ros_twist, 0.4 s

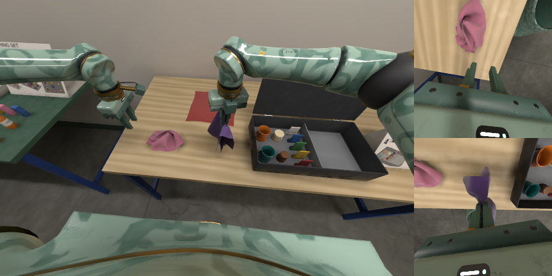R 463 -27 235, 0 0 -100, 24 -97 0, 4. L 441 316 220, 0 0 -100, -100 3 0, 30. Base. Head 5 55. Camera 124 7 606, 57 5 -82, 9 -100 0

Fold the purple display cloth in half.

right_twist: {linear: {x: 0.014, y: -0.086, z: 0.030}, angular: {x: 0.00, y: 0.00, z: 0.28}}
right_gripper: {position: 0.000}
left_twist: {linear: {x: 0.000, y: 0.000, z: 0.000}, angular: {x: 0.00, y: 0.00, z: 0.00}}
left_gripper: {position: 0.030}
cmd_vel: {linear: {x: 0.000, y: 0.000}, angular: {z: 0.000}}
head: {pan: 0.00, tilt: 0.00}
